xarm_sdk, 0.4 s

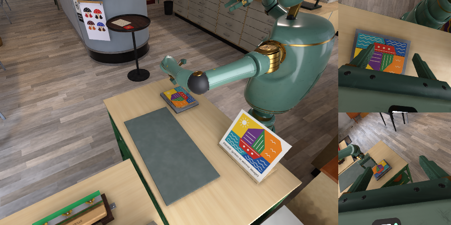R 417 -129 479, 65 57 -50, 61 -79 -12, 110. L 437 278 134, -20 -49 -85, -93 37 1, 90. Base. Camera -83 1096 849, 44 -56 -70, -79 -61 -1
right.set_servo_cartesian([417.0, -129.1, 479.4, -166.7, -59.2, 26.2])
right.set_gripper_position(850)
left.set_servo_cartesian([437.5, 277.8, 133.9, 179.6, -31.8, -111.7])
left.set_gripper_position(698)
base.move(0.0, 0.0, 0.0)

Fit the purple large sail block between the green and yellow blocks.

finish()
